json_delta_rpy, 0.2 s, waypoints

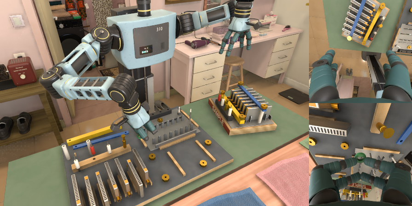R 468 -255 101, -1 30 -95, -100 -5 0, 11, tips 19 -13 108, 19 14 109, -19 6 108, -19 -6 108. L 407 246 292, 0 0 -100, 0 -100 0, 112, tips 19 66 131, 19 -66 131, -19 -66 131, -19 66 131. Base. Camera 964 -510 607, -71 43 -56, 53 85 -3

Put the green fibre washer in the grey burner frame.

{"right": {"position": {"x": -2.8, "y": 5.7, "z": 22.4}, "rotation": {"roll": -0.6, "pitch": 0.4, "yaw": -3.0}, "grip": 0.00, "thumb": {"thumb_x": 0.0, "thumb_y": 2.7, "thumb_z": -1.7}, "index": {"index_x": 0.0, "index_y": -4.2, "index_z": -2.4}, "middle": {"middle_x": 0.0, "middle_y": -2.7, "middle_z": -1.7}, "ring": {"ring_x": 0.0, "ring_y": 2.7, "ring_z": -1.7}}, "left": {"position": {"x": -0.1, "y": 0.1, "z": 0.0}, "rotation": {"roll": 0.0, "pitch": -0.1, "yaw": 0.0}}}
